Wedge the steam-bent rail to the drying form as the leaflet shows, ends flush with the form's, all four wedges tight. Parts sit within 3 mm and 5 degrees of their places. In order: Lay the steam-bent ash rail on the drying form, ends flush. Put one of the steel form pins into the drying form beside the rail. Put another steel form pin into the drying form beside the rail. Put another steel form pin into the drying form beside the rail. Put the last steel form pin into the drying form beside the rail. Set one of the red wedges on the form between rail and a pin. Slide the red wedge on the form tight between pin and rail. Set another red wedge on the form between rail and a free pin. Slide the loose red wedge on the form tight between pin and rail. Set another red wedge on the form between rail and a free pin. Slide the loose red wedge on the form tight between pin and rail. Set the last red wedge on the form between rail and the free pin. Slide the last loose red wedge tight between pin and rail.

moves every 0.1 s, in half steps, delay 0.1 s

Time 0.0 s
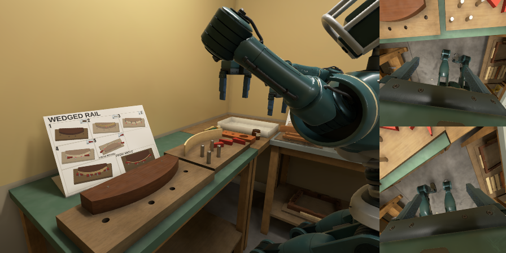C515 R605550497500600500581500559110e677505516 L537524436501600500581500559110e515481366

hold
B504500495
B513498481
B524496463
B534494448
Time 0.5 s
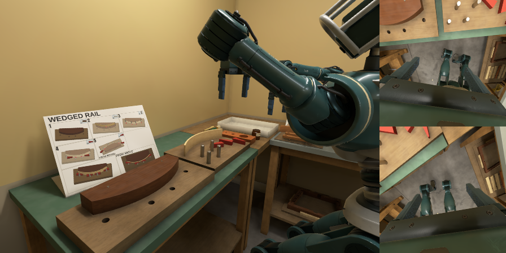C515 R608550500500600500583500556110e679505517 L537524442501600500583499556110e513481370

B540493440
B542493437
B538494442
B532495451
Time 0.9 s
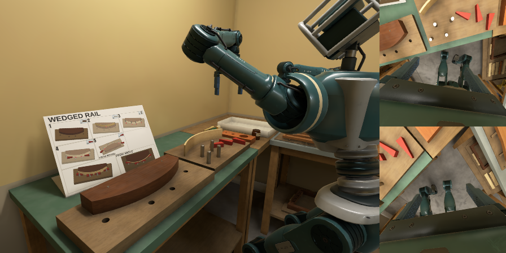C515 R619550520500600500592500540110e692505522 L540525475501600500592500540110e504481406

B522496467
B509498485
hold
hold
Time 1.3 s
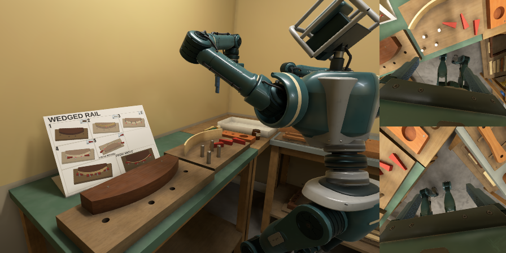C515 R626550528500600500595500532110e700505525 L543525490500600499595500532110e501481429

hold
hold
hold
hold
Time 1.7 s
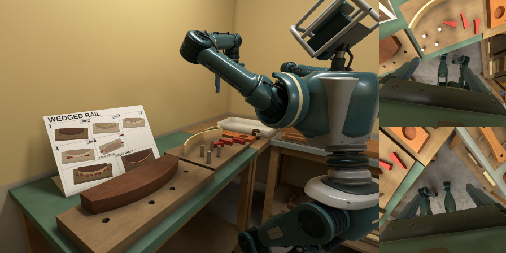C515 R626550527500600500595500532110e700505524 L543525489501600500595500532110e501481428

L486516512500510500460
L469536525500522500460
L454560540500534500460
L441574552500542500500
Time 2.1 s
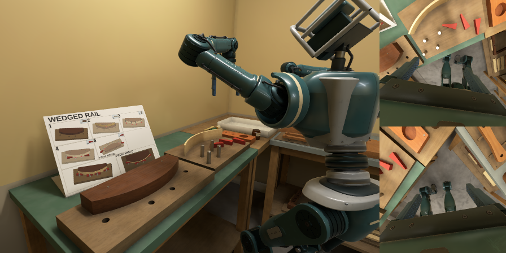C515 R626550527500600500595500532110e700505524 L539530493501600500598500522110e500484429

L432582557500548500460e485540523
L428586560502550500460e489536522
L428586560502550500460
L428586560502550502460
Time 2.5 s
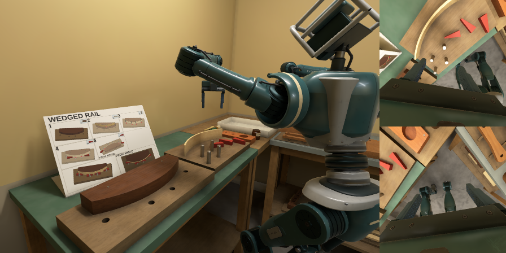C515 R626550527500600500595500532110e700505524 L524548505501600499599499486075e497492434

L432584559502550502464
L436580557502548502500
L443570549502540502500
L454556540502532500500e507520531
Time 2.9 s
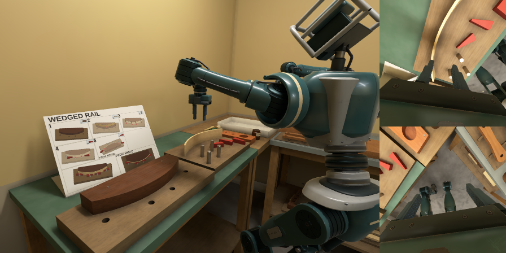C515 R626550527500600500595500532110e700505524 L510566516500600500588499452039e496501442

L470536527502524500500e506514523
L480522517502514502500e504508516
Le501506508
L498502502
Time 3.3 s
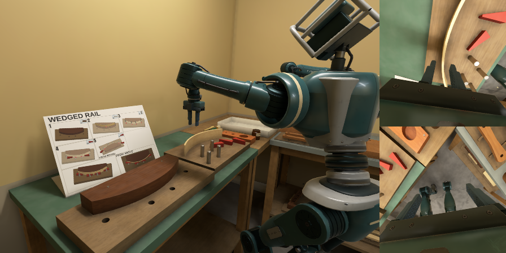C515 R626550527500600500595500532110e700505524 L504573521500600500580500440034e497505447

L500500500500500500500
hold
hold
hold
L491500481498494500500
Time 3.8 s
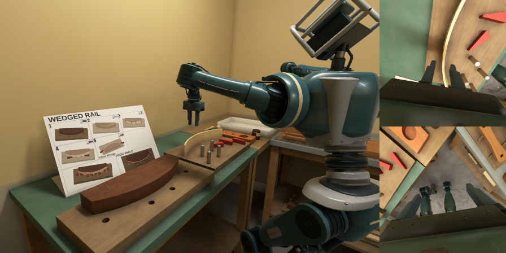C515 R626550527500600500595500532110e700505524 L504573522500600500580500439034e497505448

L482500462498490500500
L480502461498490500500
L485502472498492500500
L494500487
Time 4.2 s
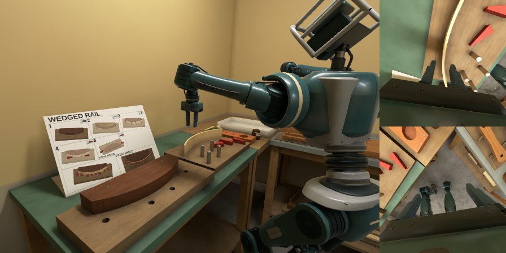C515 R626550527500600500595500532110e700505524 L501573516500600499583499444034e495506442

L499500496500498500500
L500500498
hold
hold
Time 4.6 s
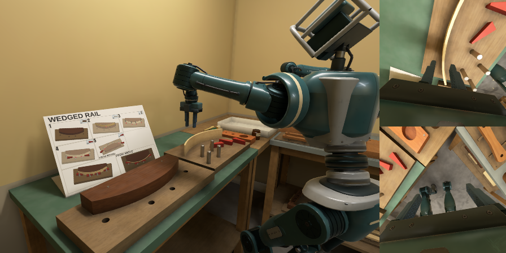C515 R626550527500600500595500532110e700505524 L500573514500600499584499446034e494506441

hold
L507500519498506500500
L516500536498512500500
L518500536500512500500
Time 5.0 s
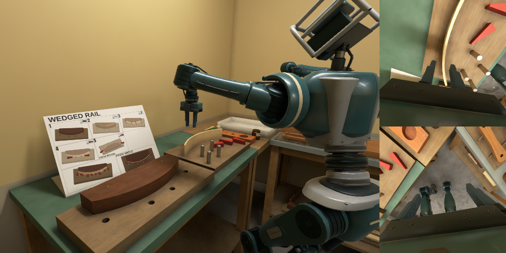C515 R626550527500600500595500532110e700505524 L501573516500600498582499443034e495506442

L514500524500508500500
L506500511
L503500506500502500500
hold
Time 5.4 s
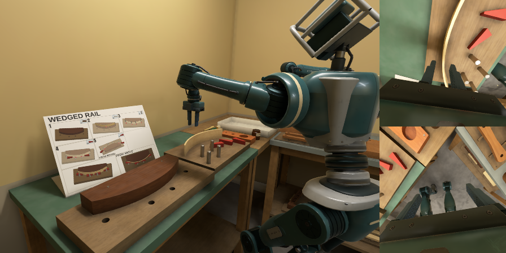C515 R626550527500600500595500532110e700505524 L503573521500600498580499439034e497506448

L500500500
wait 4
L498500498
hold
hold
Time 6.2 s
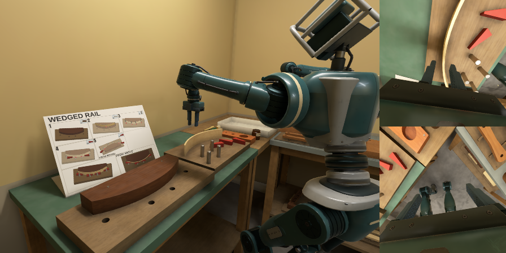C515 R626550527500600500595500532110e700505524 L503574521500600498579499439034e497506448

hold
L493500483500494500500e493496481
L485500466500488498500e486494464
L482500464502488498500
L488500476502492500500
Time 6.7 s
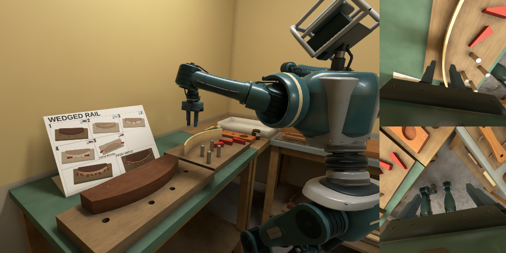C515 R626550527500600500595500532110e700505524 L501573517500600498582498443034e495505444

L494500487500496500500
L499500494498498500500
hold
hold
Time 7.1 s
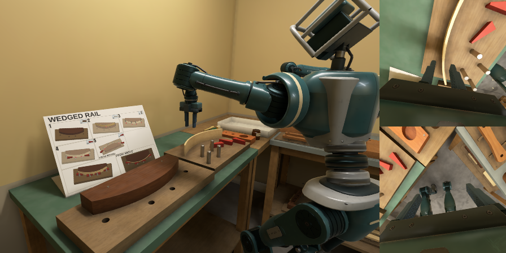C515 R626550527500600500595500532110e700505524 L500573513501600498584499446034e494506441

hold
L514512522500502500496
L527526546500506500500
L540538565500508500500
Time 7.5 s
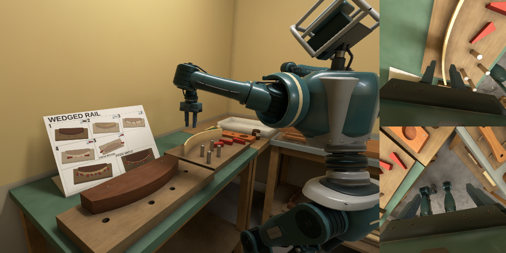C515 R626550527500600500595500532110e700505524 L501574515501600498584499446032e495506443

L546544572500510500500
L537548557500508500500
L524550535e523520541
L509542517502502500500e511516521
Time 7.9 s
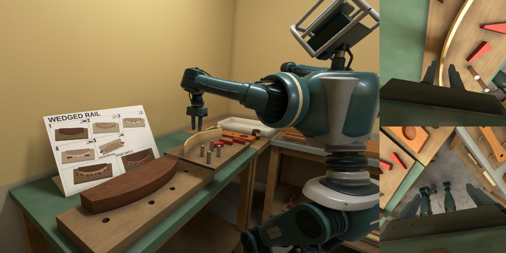C515 R626550527500600500595500532110e700505524 L509584528501600497580498440030e501510458

L501534506e506510511
L500518500e500506502
L500506500
hold
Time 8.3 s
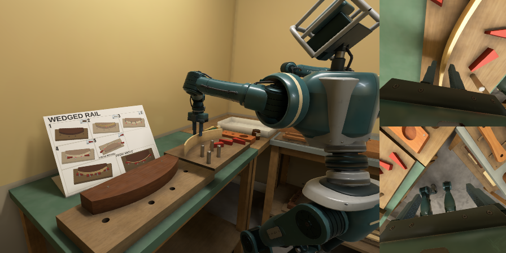C515 R626550527500600500595500532110e700505524 L510591531501600498580498440030e503513461

hold
L500500500500500500470
hold
hold
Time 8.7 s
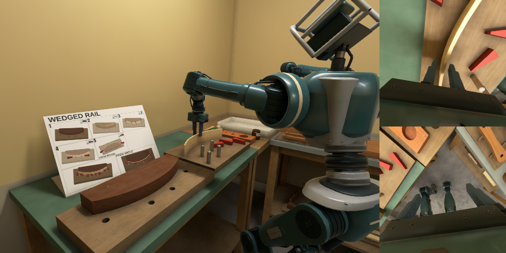C515 R626550527500600500595500532110e700505524 L510591531501600498580498440024e503513461

hold
hold
hold
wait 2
L500474500
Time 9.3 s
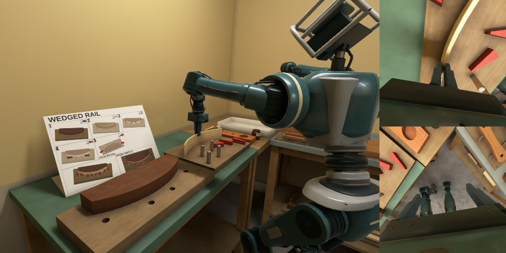C515 R626550527500600500595500532110e700505524 L510591531501600498580498440008e503513461

L500446500
L502422500
L501414494500496500500
L502420471500482500500e489458467
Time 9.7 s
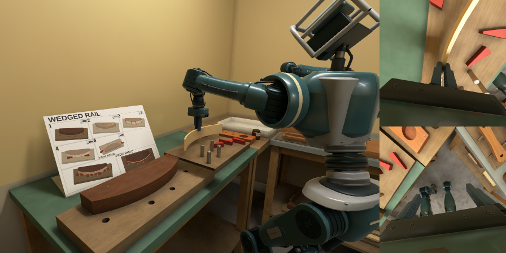C515 R626550527500600500595500532110e700505524 L510581531501600498580498440008e502509459

L504434445500464500500e480456447
L505462418498446500500
L507488400498434500500
L505502392498428500500
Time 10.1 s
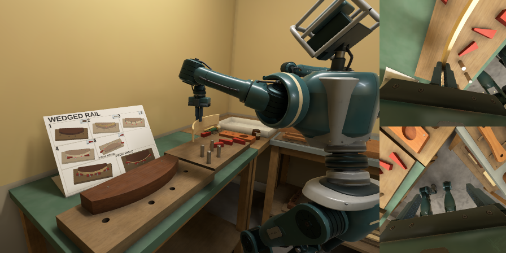C515 R626550527500600500595500532110e700505524 L511567520500600499592499461008e498501448

L505502390498426500500
L505502390498426500500
L503502392498428500500
L496504393498428500500
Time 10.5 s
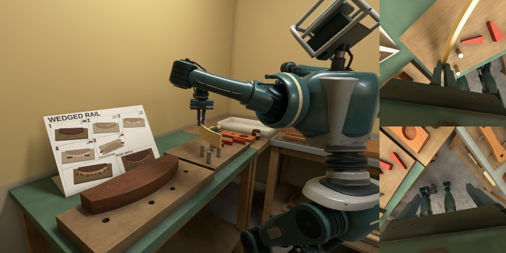C515 R626550527500600500595500532110e700505524 L513567500500600499600500508008e491504426

L488504397498426500500
L482504398498426500500
L476506398498428500500
L470506399498428500500
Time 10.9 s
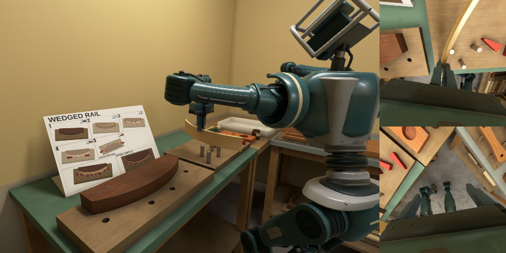C515 R626550527500600500595500532110e700505524 L511568475500600499577501564008e489515404

L465506402498426500500
L459508405498426500500
L453510404498426500500e553550409
L449510407498428502500e557518408
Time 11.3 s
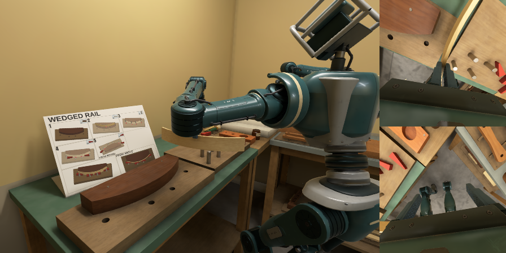C515 R626550527500600500595500532110e700505524 L504569454501600499533501595008e497533382

L445510405498426502500e560502416
L443508406498426500500e561488422
L441508406500426500500e563470425
L443508410498428502500e556456441
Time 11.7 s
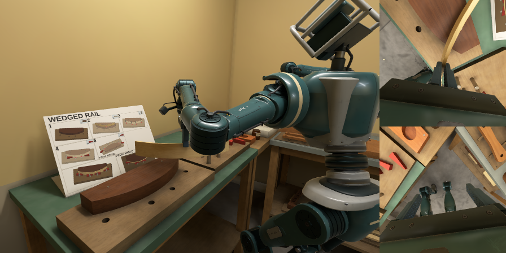C515 R626550527500600500595500532110e700505524 L492571433501600498478502598008e509534364

L446508413498430502500e551454452
L452506425500440502500e539468468
L460504437500450502500
L473502456500466500500
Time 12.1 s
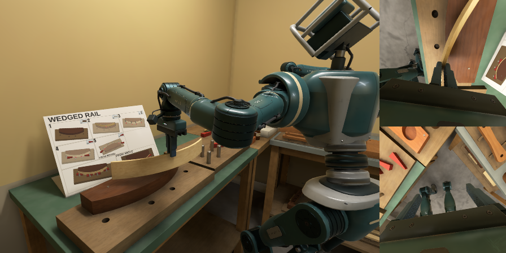C515 R626550527500600500595500532110e700505524 L481573415501600498433502575008e520526353

L484502472500480500500
L494502487498490500500
hold
hold
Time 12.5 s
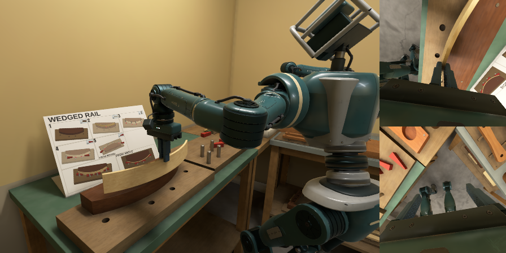C515 R626550527500600500595500532110e700505524 L477573408501600498421502561008e523526351

hold
hold
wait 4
L490518489502500502500
L480538479
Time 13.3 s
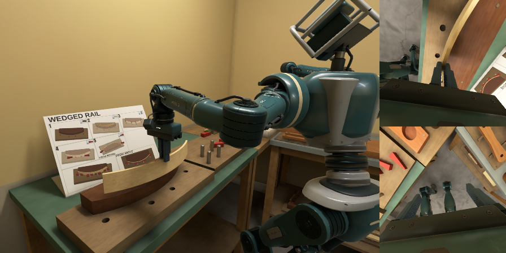C515 R626550527500600500595500532110e700505524 L477573408501600498421502561008e523526351

L478548473
L478548473e504512499
L481538483
L487524494
